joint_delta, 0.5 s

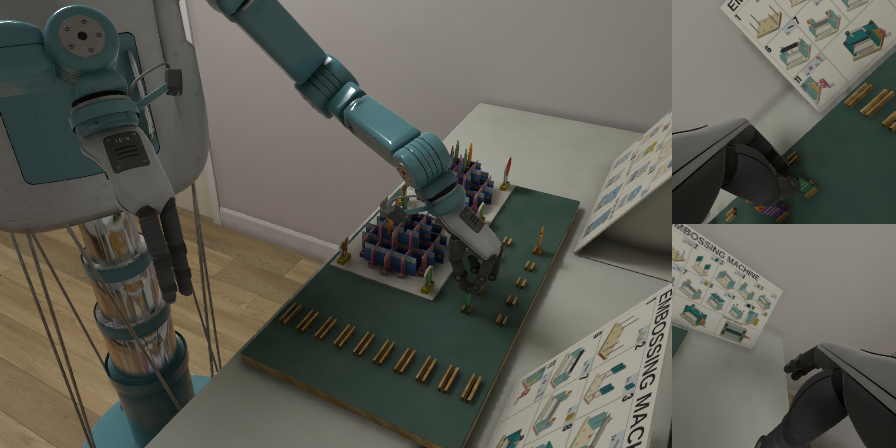R joints 93 12 -93 101 -127 87 -89, 473 19 329, 0 0 -100, 100 0 0, 96, tips 15 -12 123, 21 106 124, 4 106 125. L joints 6 38 -3 86 17 -57 37, 452 480 75, 0 0 -100, -86 -51 0, 0, tips 15 -39 124, 16 -52 126, 6 -44 72. Torso joints 457. Base. Camera 1008 -53 710, -73 38 -56, 48 88 -3

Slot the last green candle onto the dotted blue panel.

R500500500501500501501500 L453524532580512460516500t501491497i502509497m500500495
